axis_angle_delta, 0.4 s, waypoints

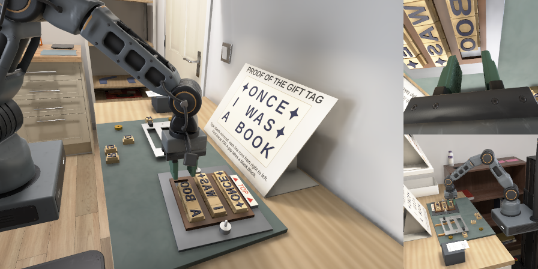R 479 -188 69, 0 -1 -100, -100 3 0, 34. Base. Camera 303 -653 421, 38 81 -45, 92 -39 8

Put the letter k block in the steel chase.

position: -0.1 10.2 0.9; rotation: 0.01 0.01 1.00 23.7
base: 0.0 0.0 0.0
